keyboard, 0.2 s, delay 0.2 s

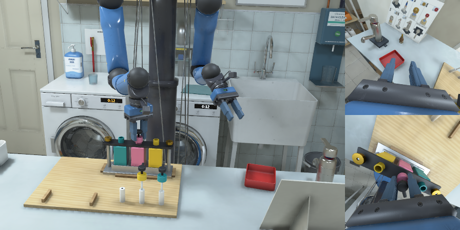R -110 537 1204, 0 100 0, -84 0 -55, 30. L 254 466 1259, 39 57 -72, -88 1 -47, 39. Base. Camera 698, 1 35 94, 100 -3 0

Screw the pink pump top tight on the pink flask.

R> z26
